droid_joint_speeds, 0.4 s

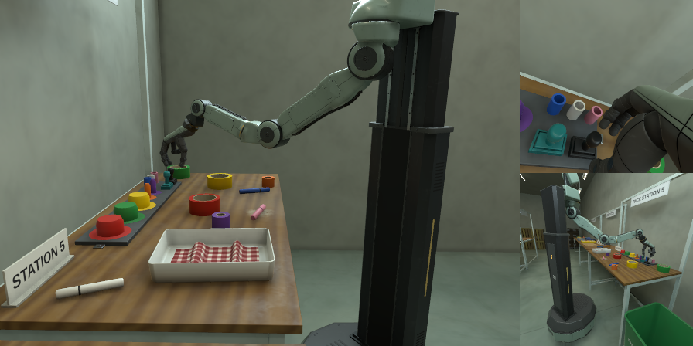R joints 63 48 61 6 -72 -8, 476 -681 944, 2 -1 -100, 58 -81 2, 49, tips 19 22 148, 31 91 150, 8 91 150, -14 49 79. Torso joints 619. Base. Camera 962 826 1246, -50 -84 -22, -86 51 1

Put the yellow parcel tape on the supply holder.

[0.24, -0.46, 0.91, 0.17, -0.49, -0.21, 0.28, 0.000, -0.036, 0.000, -0.002, 0.035, 0.000, 0.000, 0.035, 0.000, 0.000, 0.000, 0.000, 0.000, 0.000, 0.000, 0.000]
